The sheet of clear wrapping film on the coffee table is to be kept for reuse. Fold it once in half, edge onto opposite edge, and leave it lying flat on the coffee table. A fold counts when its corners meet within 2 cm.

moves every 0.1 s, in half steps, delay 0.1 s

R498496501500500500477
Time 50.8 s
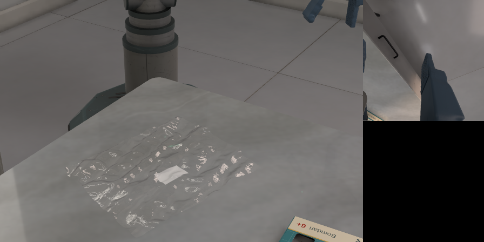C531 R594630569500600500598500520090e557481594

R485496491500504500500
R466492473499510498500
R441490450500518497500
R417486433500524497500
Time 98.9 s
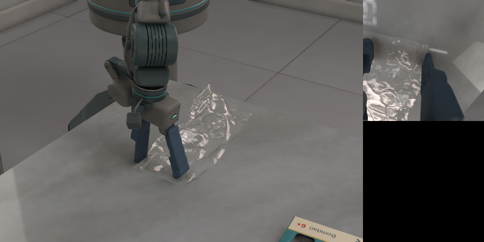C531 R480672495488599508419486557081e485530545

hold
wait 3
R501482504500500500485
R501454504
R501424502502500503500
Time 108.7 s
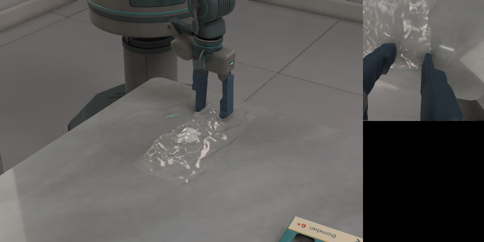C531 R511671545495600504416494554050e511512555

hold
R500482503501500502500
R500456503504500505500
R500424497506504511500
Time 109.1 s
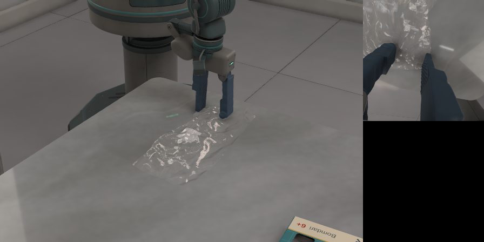C531 R511670545494600504416493554050e511511555

R502410493508510514500
R506424488510516513500
R509450485510522513500
R507472487509522511500
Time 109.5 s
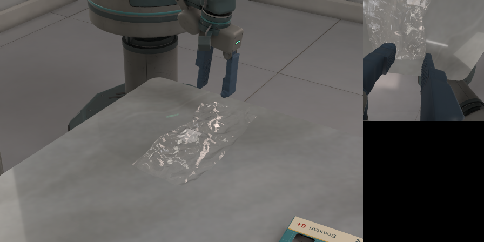C531 R512653543486598511422482560050e512498562

R506482488508516507500
R502490493505508503500
hold
hold
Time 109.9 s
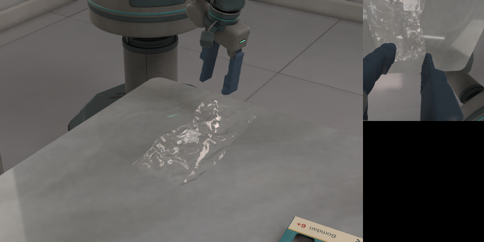C531 R513650541482597517430475567050e512499562

hold
R497484502497500500540
R495472504
R497476505
hold
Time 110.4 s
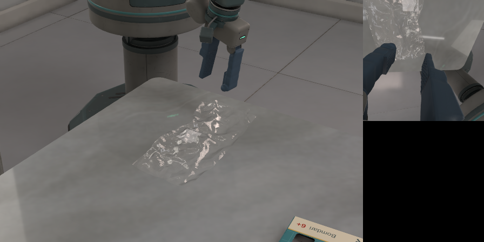C531 R513647541483597516429476567050e511495564

hold
hold
hold
hold
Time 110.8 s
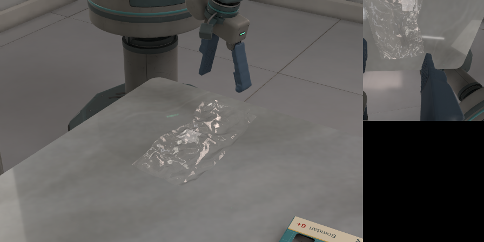C531 R513647541482597516429476567090e512495564

R505498496499510498500
R514498492498520497500
R523502487496530495500
R530506487493538495500
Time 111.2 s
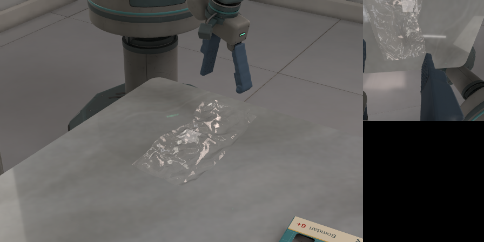C531 R515647540485598517436478574090e511496563

R535510486491542495500
R536514487491542495500
R538522490489542493500
R539530495488540494500
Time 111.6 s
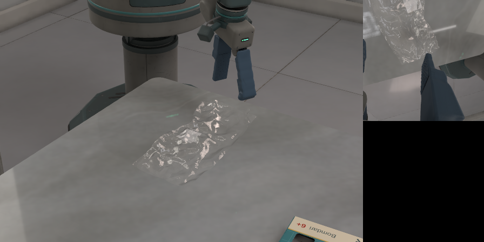C531 R523650537494599514461485591090e513499563

R534540501489536496500
R530544502490530497500
R524546504493522498500
R517546505493512498500
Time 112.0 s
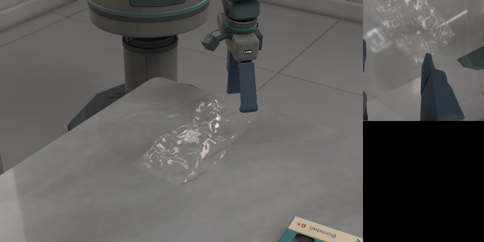C531 R530659537498600507485492599090e518506561

R511540504496506498500
R510534503
R507526502
R504522502
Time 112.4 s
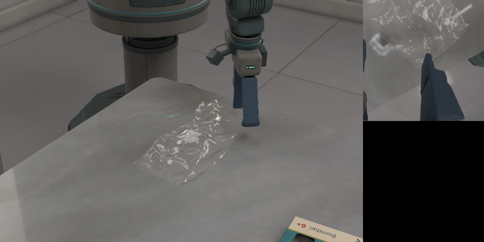C531 R533668537499600506490494599090e521513559

R503514500
R501512502
R500506500
R500504500
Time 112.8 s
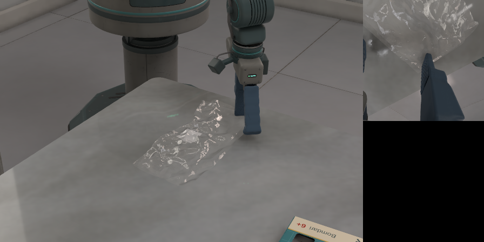C531 R533671538499600505489494599090e522515559

R498504501
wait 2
R498498501
R498490501
R498474501
R500456500
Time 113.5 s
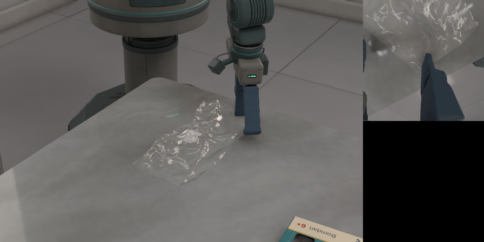C531 R533671538499600506489494599090e522513559

R501440502503500500500
R504430502508500501500
R507430502510500500500
R506440501508500501500
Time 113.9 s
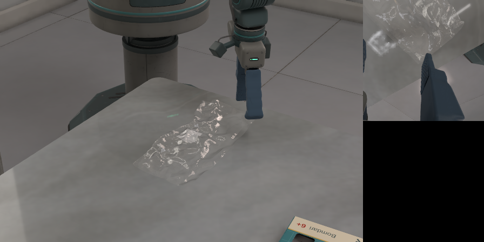C531 R534658538499600509489491599090e520503563

R501464502506500501500
R501486502
hold
hold
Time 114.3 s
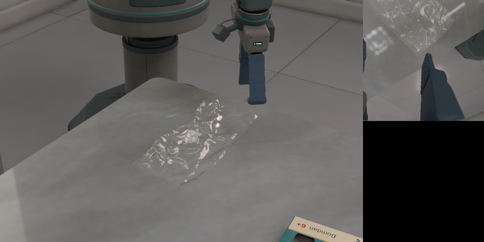C531 R535652538499599512489488599090e519500564

R498518501497504500500
R497542500493508501500
R496558501490508500500
R496560501490504500500
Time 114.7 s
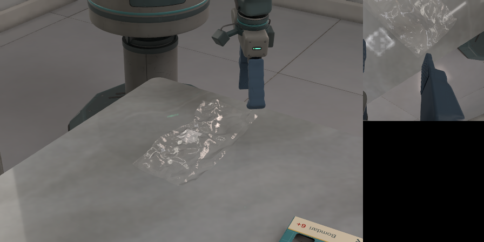C531 R535658538499600509493491599090e521505562

R497552502492500499500
R498540501
R501528502496500498500
R503520500
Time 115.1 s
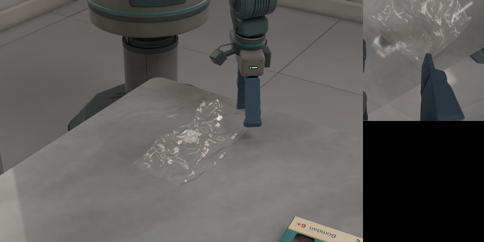C531 R534669538499600504494496600090e523513560

R500514500
R498510501
R498506501
R498506501
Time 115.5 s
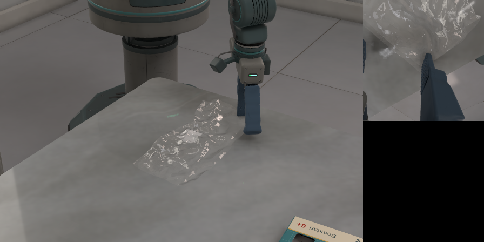C531 R535672538500600503494497600090e523515559

R498508501
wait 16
R498500501
R498492501
R500476503
R501460502500500500500
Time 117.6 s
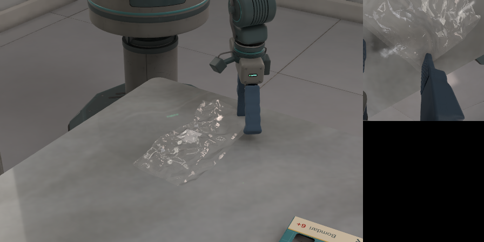C531 R534671538500600504494496600090e523514560

R511442501506500501500
R522430503511500501500
R534426504513500500500
R535436503510500500500
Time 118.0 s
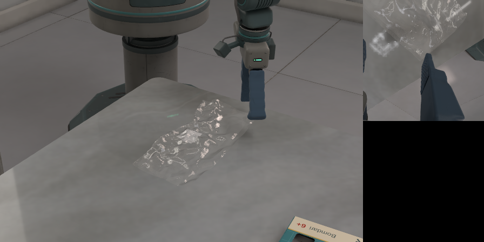C531 R538658538499600508494492599090e523504564

R522460503506500501500
hold
hold
hold
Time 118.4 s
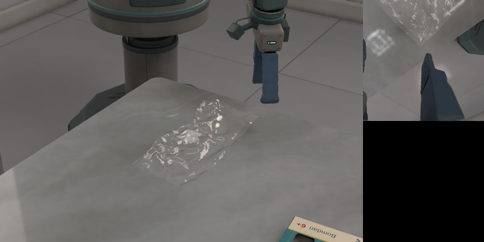C531 R542651538499599512494488599090e523501566

R488484484
R474470467500502497500
R461456447499506498500
R450450433499506498500
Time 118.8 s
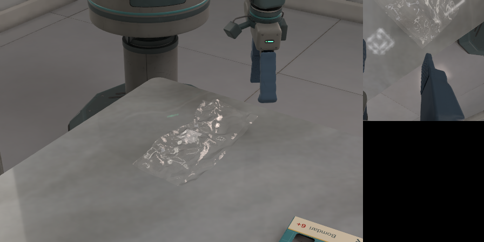C531 R539648533500599512495488599090e518498565

R444450425497506500500
R438454421498506501500
R438460421498508501500
R440466420498508501500
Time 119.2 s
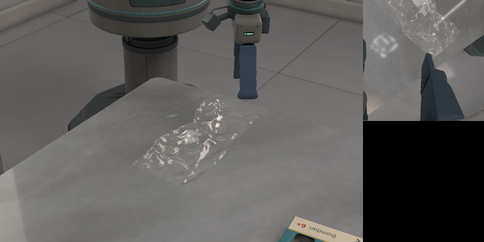C531 R527638517501599511500489599090e507496562

R445472426497506500500
R451478434497504500500
R458484446498504501500
R467490457498504501500
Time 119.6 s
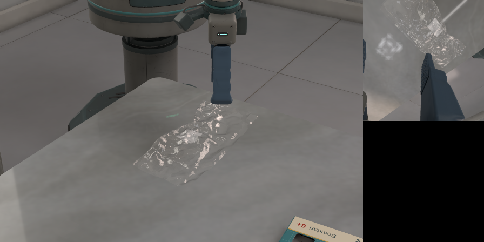C531 R515633501502599510504490599090e499499558

R482494476
hold
R500496503498500501500
R500498503
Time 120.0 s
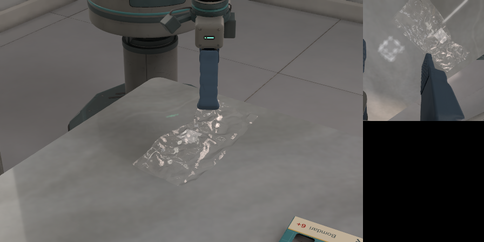C531 R512632497501600510506490599090e498500557

hold
hold
hold
hold
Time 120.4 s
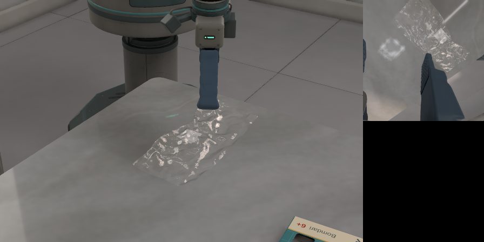C531 R512632497501600509506491599090e498500557

hold
hold
hold
hold
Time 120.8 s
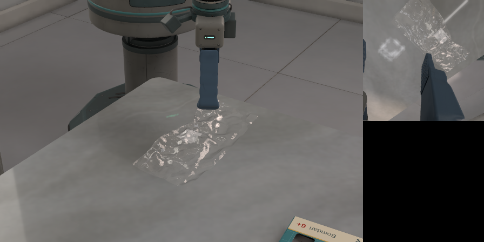C531 R512632497501600509506491599090e498500557

done
